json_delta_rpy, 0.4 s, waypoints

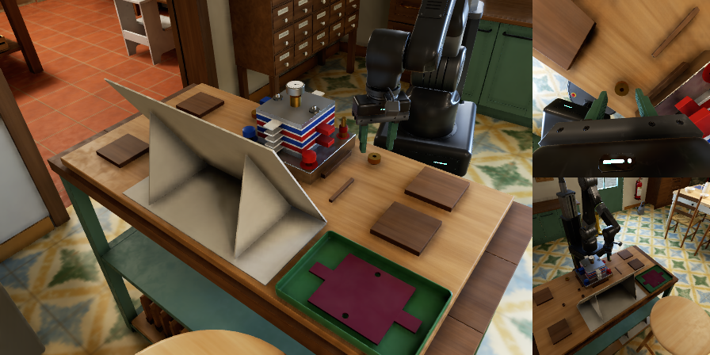R 386 -88 70, 0 0 -100, 47 -88 0, 50. Base. Camera 1228 34 645, -71 -34 -62, -39 92 -6

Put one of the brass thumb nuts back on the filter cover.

{"arm": {"position": {"x": 0.5, "y": -0.3, "z": -30.1}, "rotation": {"roll": 0.0, "pitch": 0.0, "yaw": 0.2}}, "base": {"forward": -0.1, "left": -0.1, "turn_left": 0.0}}
